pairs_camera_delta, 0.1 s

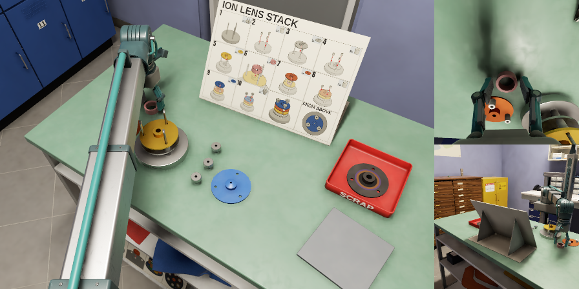R -198 -128 1150, 3 62 79, 90 33 -29, 54. Camera 845, -3 -62 -78

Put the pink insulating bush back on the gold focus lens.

position x=+0 y=+5 z=+7 rotation rx=+0.0 ry=-0.1 rz=+0.0
